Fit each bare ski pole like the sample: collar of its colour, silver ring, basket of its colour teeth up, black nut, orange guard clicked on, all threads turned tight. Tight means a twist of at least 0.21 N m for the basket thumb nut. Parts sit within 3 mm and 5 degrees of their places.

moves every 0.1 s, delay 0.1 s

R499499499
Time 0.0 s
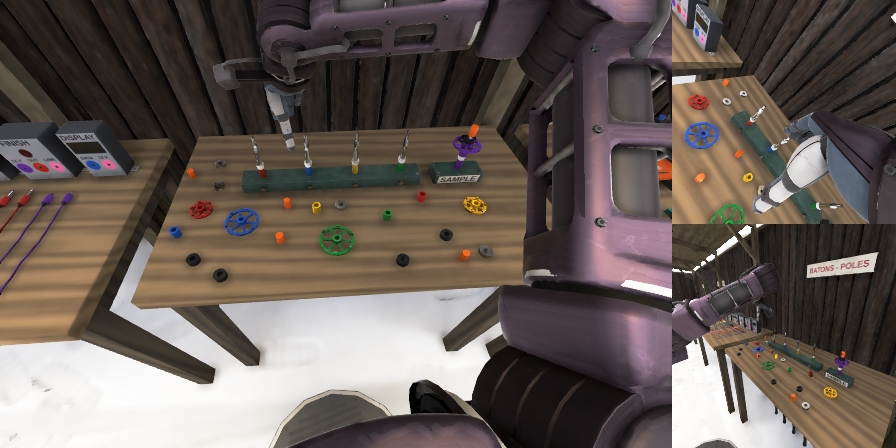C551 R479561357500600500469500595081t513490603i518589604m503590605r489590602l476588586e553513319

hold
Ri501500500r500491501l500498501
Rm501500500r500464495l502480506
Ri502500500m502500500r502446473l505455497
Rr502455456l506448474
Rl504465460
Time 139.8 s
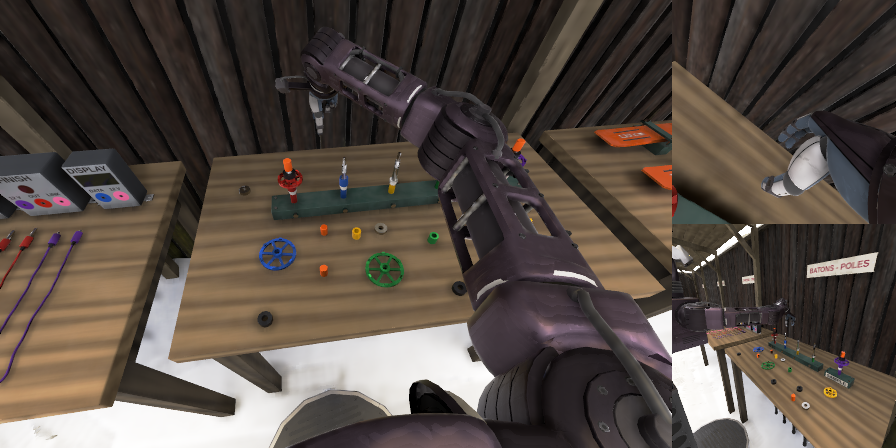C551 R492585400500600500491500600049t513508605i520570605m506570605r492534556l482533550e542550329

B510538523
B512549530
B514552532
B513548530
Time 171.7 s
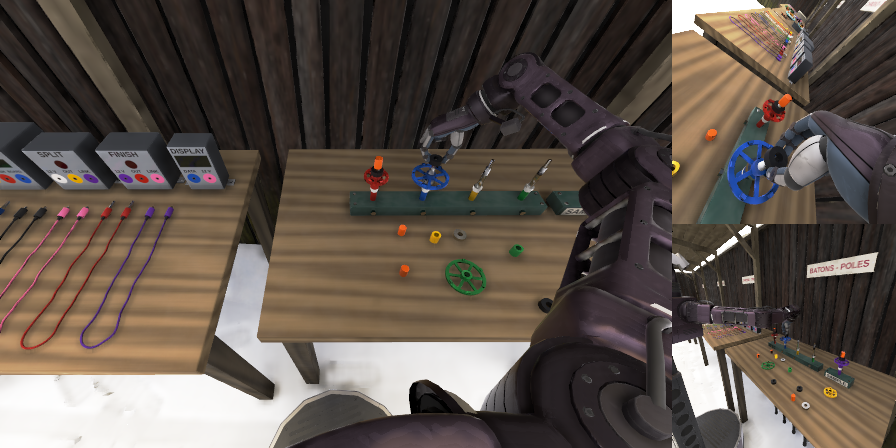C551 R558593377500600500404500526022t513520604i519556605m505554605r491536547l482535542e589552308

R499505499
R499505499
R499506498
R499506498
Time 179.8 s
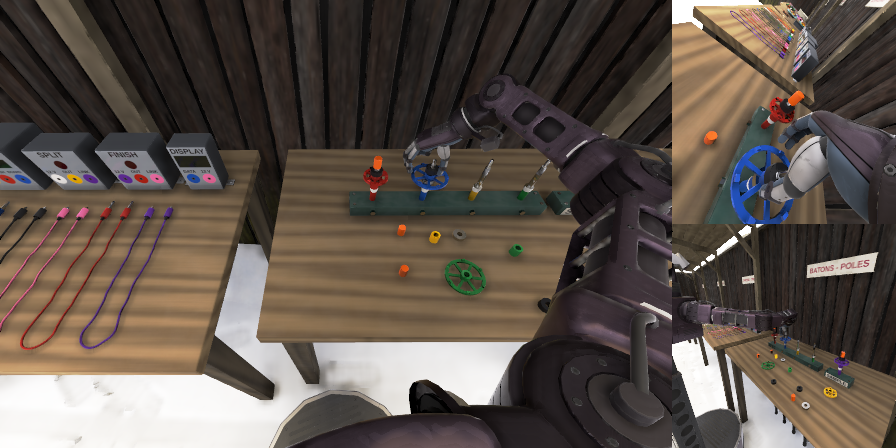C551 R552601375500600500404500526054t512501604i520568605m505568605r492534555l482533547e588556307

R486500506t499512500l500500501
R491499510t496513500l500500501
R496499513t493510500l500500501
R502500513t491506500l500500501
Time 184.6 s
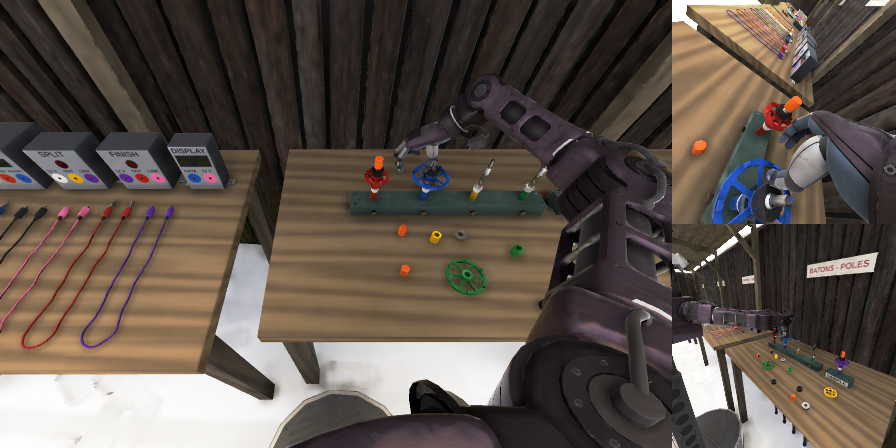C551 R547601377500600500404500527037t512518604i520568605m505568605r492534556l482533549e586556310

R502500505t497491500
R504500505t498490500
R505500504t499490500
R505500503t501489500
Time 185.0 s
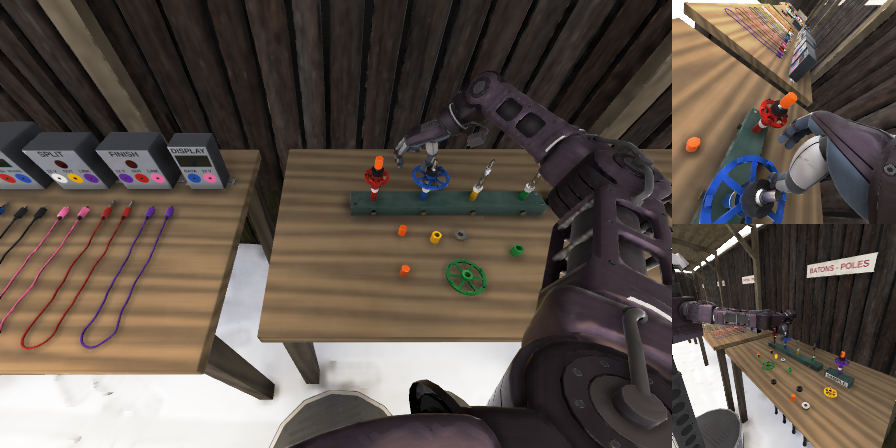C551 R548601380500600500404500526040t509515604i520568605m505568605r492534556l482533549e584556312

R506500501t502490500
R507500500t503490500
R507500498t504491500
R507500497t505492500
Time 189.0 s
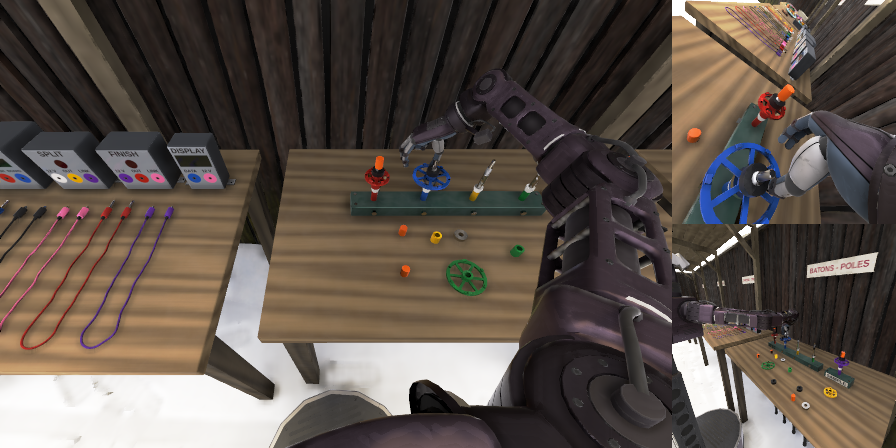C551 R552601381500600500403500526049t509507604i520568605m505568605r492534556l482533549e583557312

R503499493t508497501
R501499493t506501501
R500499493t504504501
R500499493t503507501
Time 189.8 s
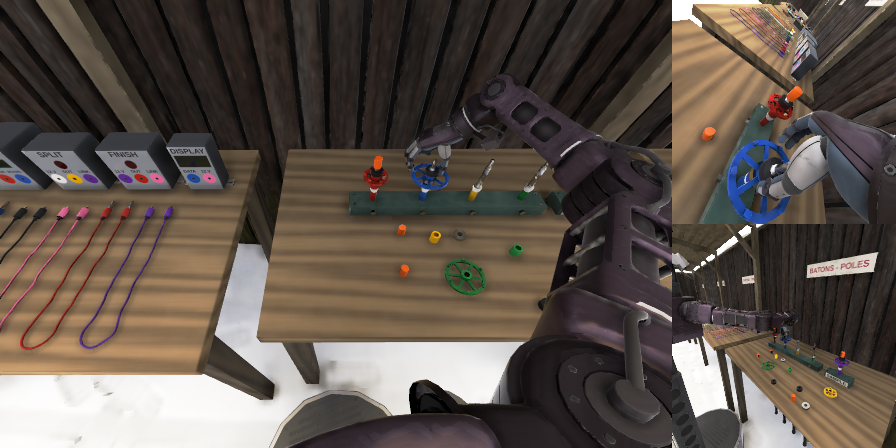C551 R553601377500600500404500526052t515503605i520568605m505568605r492534556l482533549e587557308

R494499495t500511500
R492499495t501512500
R490499496t502513500e501497500
R489498497t504515500
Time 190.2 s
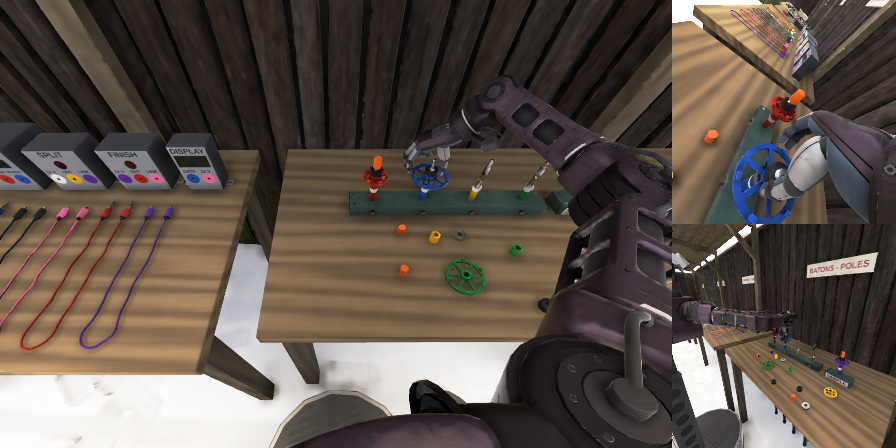C551 R552602375500600500404500526053t511502604i520568605m505568605r492534556l482533549e588557307

R489498498t505518500
R498499499500500500500t506520500
Rt507522499
Rt507523499
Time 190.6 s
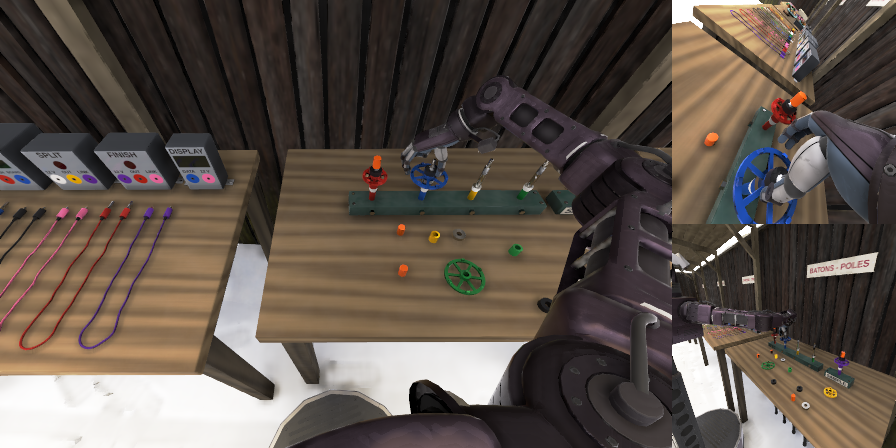C551 R551601375500600500404500526055t510501604i520568605m505568605r492534556l482533549e588556307

Rt506522498
Rt506522498
Rt506523498
R494499499t504513500
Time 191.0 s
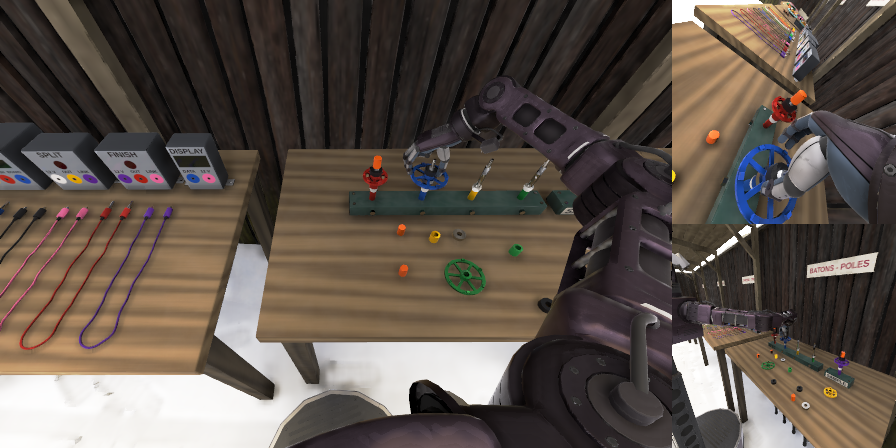C551 R552601375501600500404501526051t512505604i520568605m505568605r492534556l482533549e588556307

R497498494t502510500i500497500m500497500r500500499
R502497490t502515500i500494500m500494499r500500498l500500499
R510497497t501520498i499491499m500491498r500500497l500500498
R517499508t500518497i499491499m500491498
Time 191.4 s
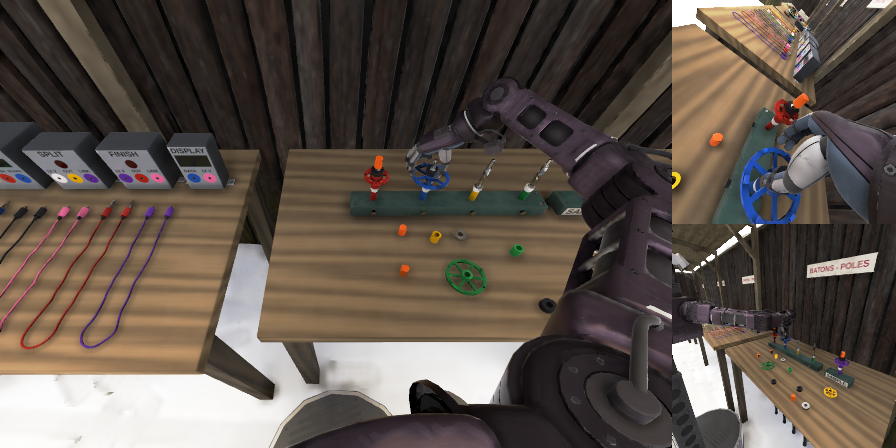C551 R554601373500600500404500526037t514515604i520564605m505564605r492534555l482533549e591555305

R513500511t499495500i500503500m500503501r500500501l500500501
Rt494489501
R501499503t491484502
Rt495493500r500500501
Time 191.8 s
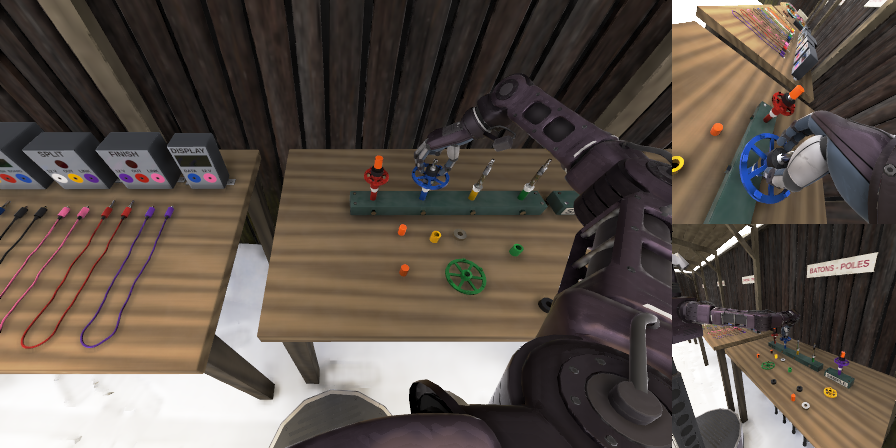C551 R558601376500600500404500527036t514515604i519564605m505564605r492534555l482533549e589556307

Rt499499500
Rt501502500
hold
R500500498
hold
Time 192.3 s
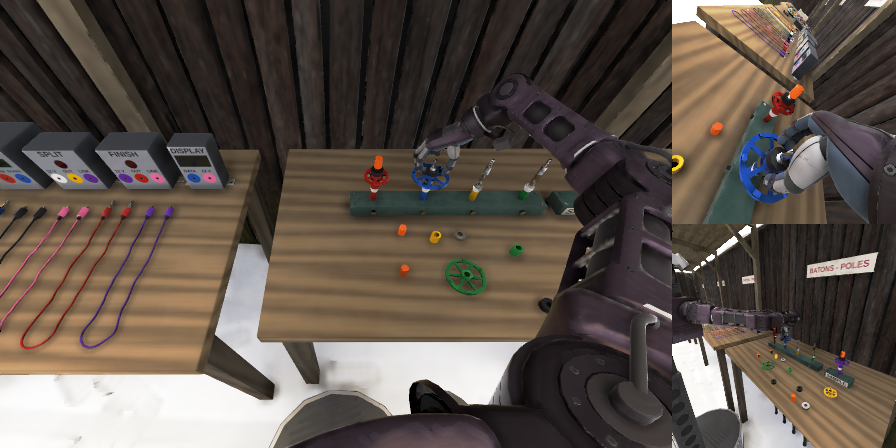C551 R558601376500600500404500526041t512512605i520565605m505565605r492534555l482533549e589556307

hold
hold
R500499501t500505500i500495500m500495500
R500499502
Rt500505500i500495500m500495500
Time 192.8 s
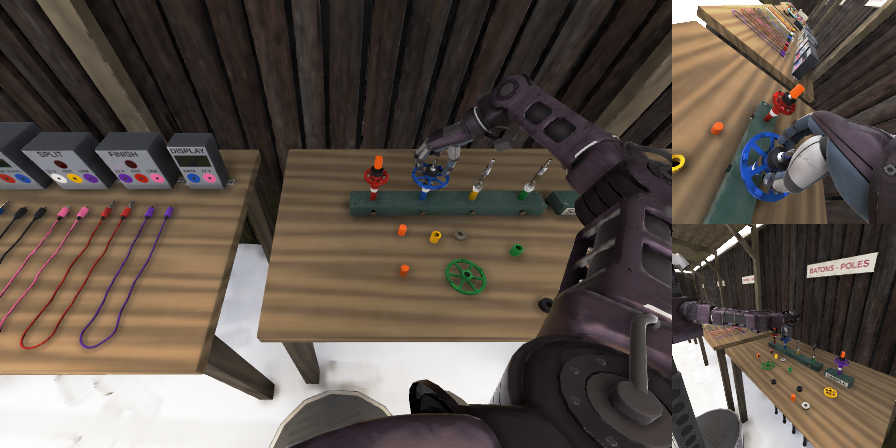C551 R558601376500600500404500526039t513513605i520565605m505565605r492534555l482533549e589556307

R499499500t500505500i500495500m500494500
Rt500505500i500495500m500495500
Rt500505500i500497500m500494500
Rt500502500i500501500m500499500
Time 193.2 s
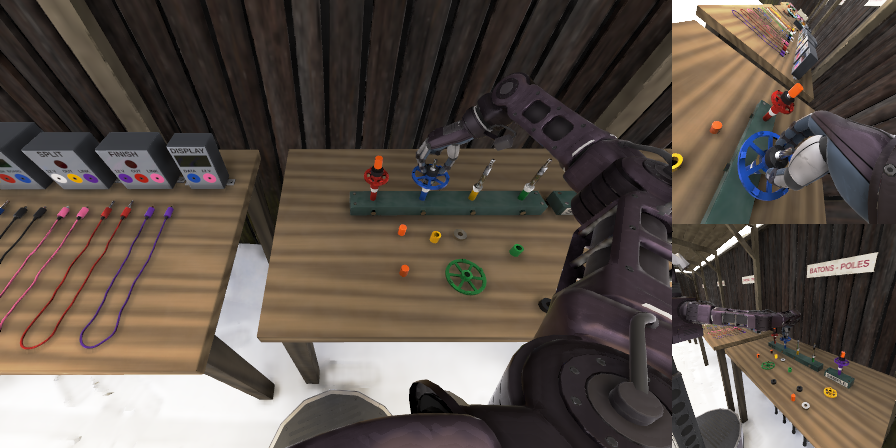C551 R558601376500600500404500526027t513519605i520559606m505558606r492534555l482533549e589556307

Rt501511497i499494498m500495497r500500499
Rt502522493i499488497m500490495r500500498l500500498
Ri499487497m500489496
Rt501519494i499489497r500500497l501500498
Rt501520493i498488497m499489496l501501498
Rt501521493r500500498
R499499500m499488496r500500498l500500498
Rt501522492m500488495r500500498l500500498
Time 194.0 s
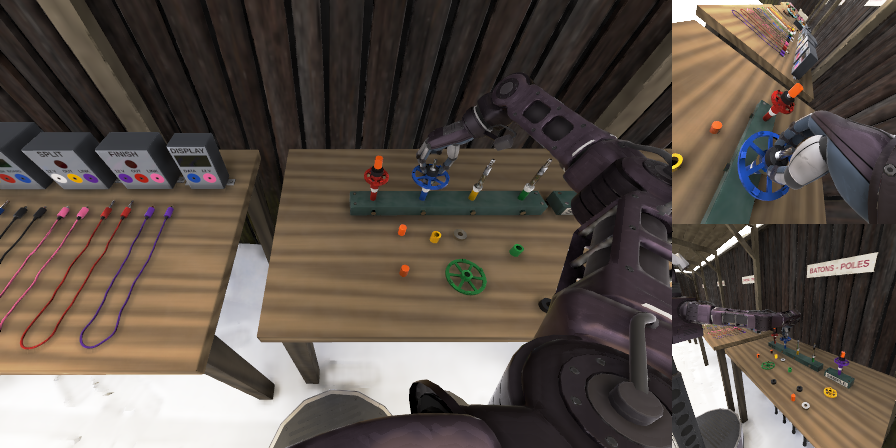C551 R558601376500600500404500526022t513522604i520557605m505556605r492534552l483534546e589556307

Ri498488496r500500498
Rt502525491i498486496m500488495r500500498l500500498
Rt502528489i498485495m499486494r500501498
R500499499500506500500l500501499
R500499500500516500500l500501499
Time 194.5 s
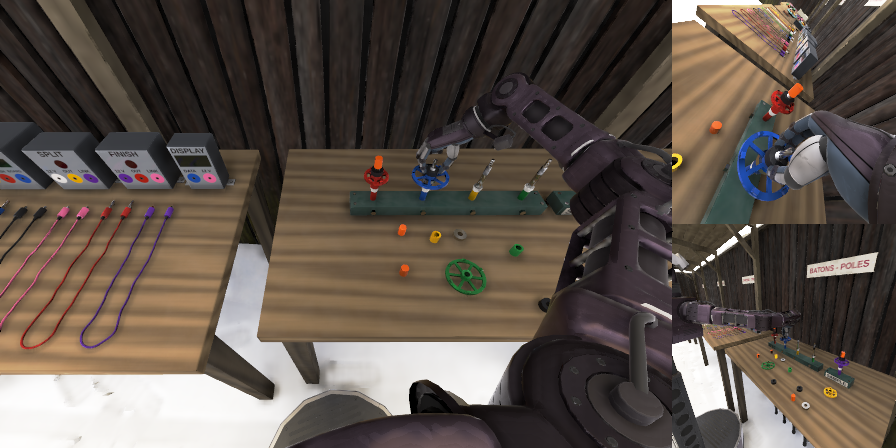C551 R558601377500600500404500526022t513522604i520557605m505555605r492534549l482534544e589556308

R499499499500524500500r500501499
R499499500501528500500
R499499500500528500500t504525491i497486496m501490496
R499499499500527500500t505519494i498489497m501494498r499501499
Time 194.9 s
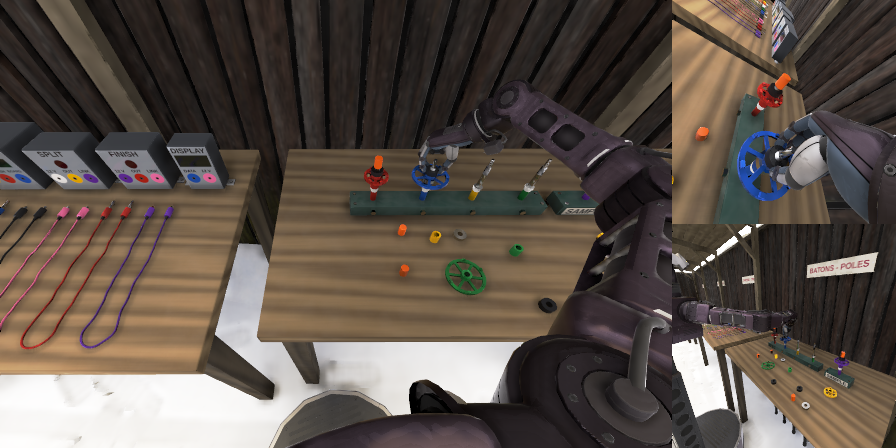C551 R558601377500600500416500554019t510523604i521557605m504553604r492535548l482535543e594555302

R499498499500528500500t507519494
R499499499500528500500t509521493m500493497
R499499499500529500500t511523492i497488496m500491496
R498498499500529500500t512526490i497487496m500489495
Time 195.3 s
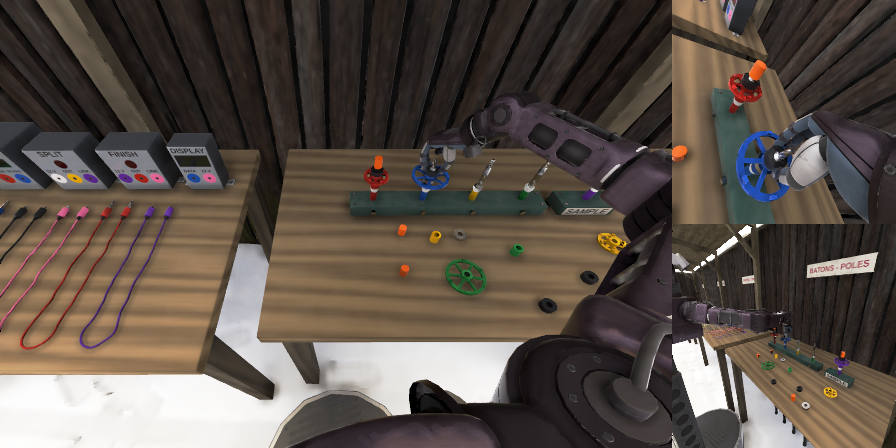C551 R559601377501600500442500582019t507523604i521555605m505553605r491536547l482535543e598553297

R498498499500528500500t513527489i497486495
R498498499500528500500t514527489
R498498499500529500500t516527489e497497505
R498498499500529500500
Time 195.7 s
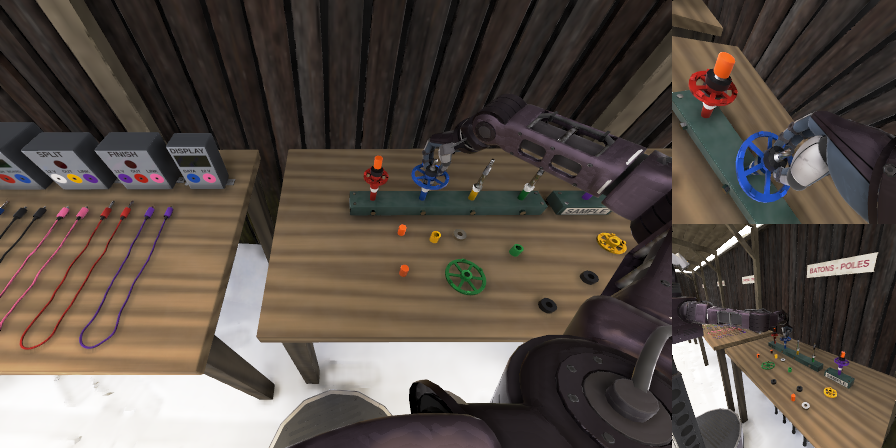C551 R558601377501600500478500598017t505524603i521554605m506553605r491536547l482535543e598553296

R498498499500525500500t518527488i496487495m498488494
R498498499500518500500t519527488
R494498500500512500500t518526489i497485495m499494498
R493498500499510500500m500498499
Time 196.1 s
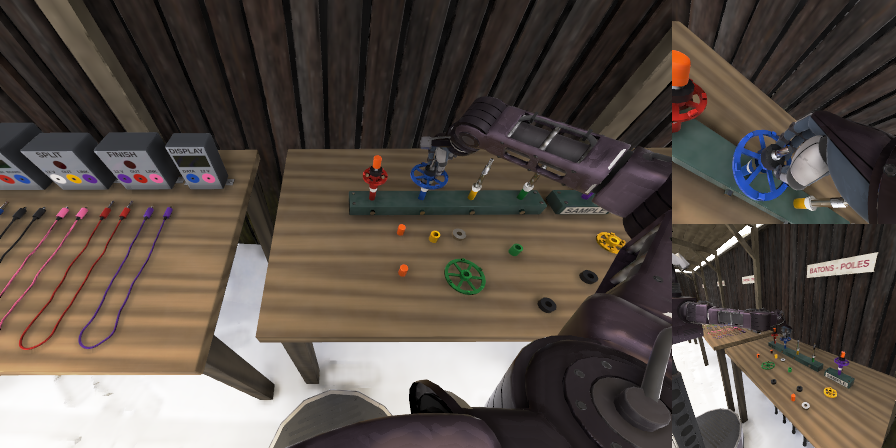C551 R559601376501600500509500600012t507526603i520554605m505548602r491536547l482535543e596552298

R493498500499509500500
R493498501500509500500
R493498501500513500500t519524489i497484494
R492498501499520501500
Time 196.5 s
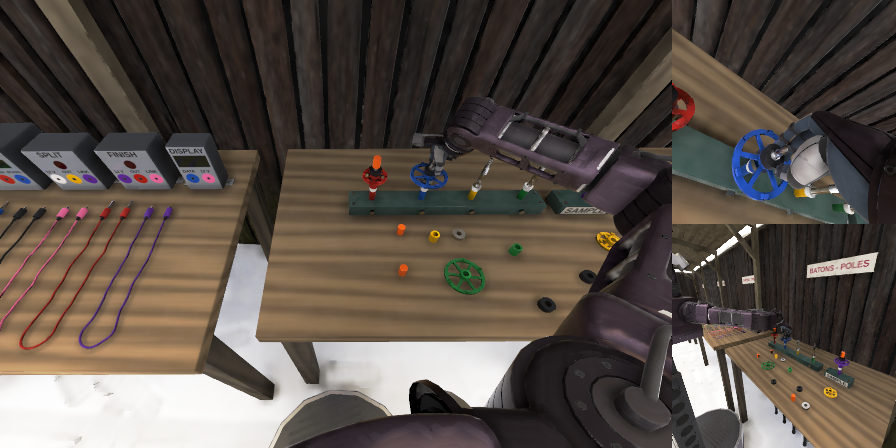C551 R559601376501600500525500597011t506528603i520555605m504547602r491536547l482535543e595553300

R492498501499521501500e488500513
R491498502500515500500t509525490i498484495m500492498e491496510
R490498503500510500500e492495509
R490498503499507500500i499485495m500493498e493494508
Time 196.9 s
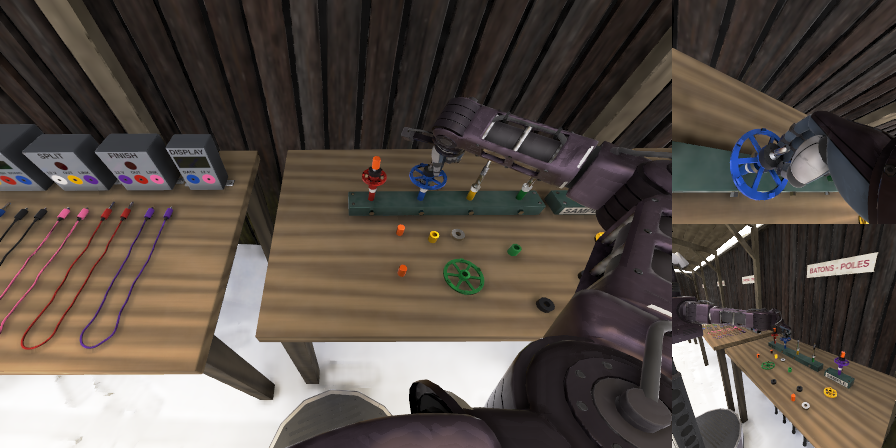C551 R559602376501600500548500588005t506531602i518553604m504545601r491536547l482535543e591553304

R491498503499507501500t511522490i499483495m500494498e493488509
R491498503500506501500e494487507
R490498502500506501500e494488508
R490499502499506500500
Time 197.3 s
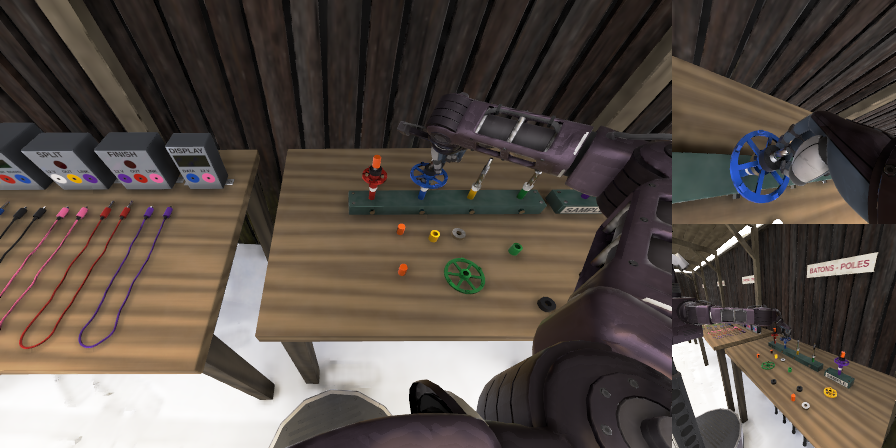C551 R559601376501600500558500582000t503535601i519551605m505542602r491536547l482535543e590549306

R489499502499512501500
R490499502499520501500e478467517
R490498502500517500500e479468515
R491498503500508500500e488484508
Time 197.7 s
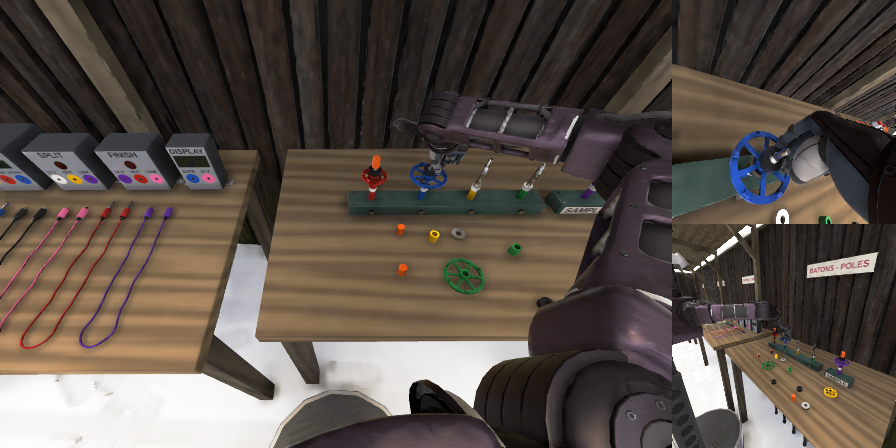C551 R559601376500600500569500573000t503537600i520551606m505543602r491536547l482535543e585541310

Rt511511495m499490495e495495503
R492500502499500501500
Rt512513495i497484493m500488494
R497500501500500500500
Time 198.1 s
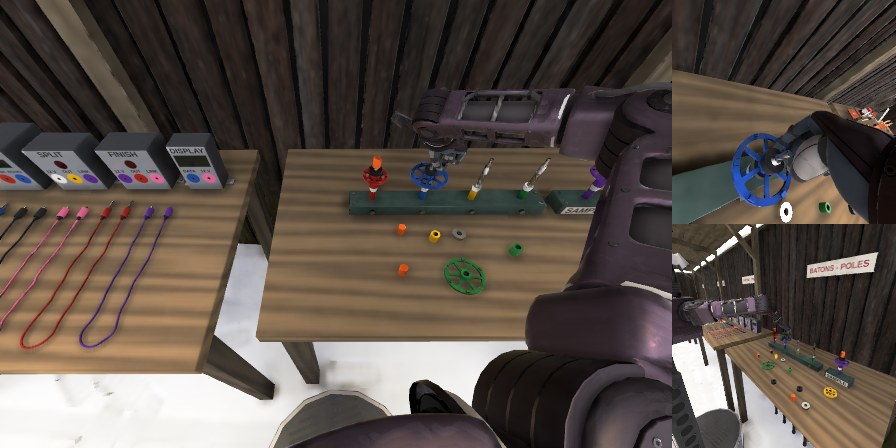C551 R559600377500600500577500564000t502543597i520550606m502546604r491536547l482535543e582537312

R498500500
Rt513513494i499484493m500487493
Ri499484494
hold
